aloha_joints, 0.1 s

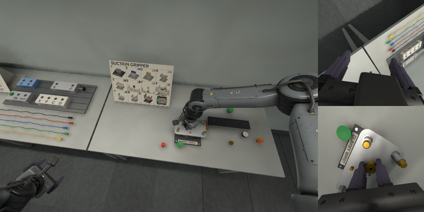R joints 91 36 -126 98 -55 -4 -140, 455 -234 109, 0 0 -100, 94 34 0, 25. L joints 121 91 -138 139 -71 -40 -103, 347 423 243, 41 24 -88, 73 49 47, 94. Torso joints 532. Base. Camera 224 -15 847, 47 -11 -87, -22 -98 0
[2.110, 1.583, -2.410, 2.426, -1.239, -0.705, -1.803, 1.00, 1.585, 0.637, -2.195, 1.710, -0.961, -0.069, -2.438, 0.27, 0.532, 0.000, 0.000, 0.000]

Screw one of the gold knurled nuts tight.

[2.110, 1.581, -2.410, 2.425, -1.237, -0.705, -1.802, 1.00, 1.574, 0.642, -2.173, 1.706, -0.976, -0.075, -2.344, 0.00, 0.532, 0.000, 0.000, 0.000]
